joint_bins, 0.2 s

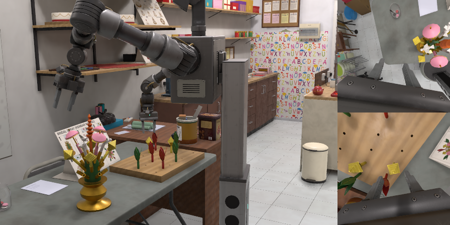R joints 74 56 -113 63 -54 7 -17, 486 -576 182, 0 0 -100, 88 48 0, 58. L joints 126 39 -126 117 -71 0 -57, 534 341 498, 29 16 -94, -58 -76 -31, 51. Torso joints 933. Base. Camera -302 1735 769, 27 -94 -19, -96 -27 -2

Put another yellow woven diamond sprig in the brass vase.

110 116 129 105 142 135 125 134 128 128 128 129 128 128 128 117 128 128 128 128
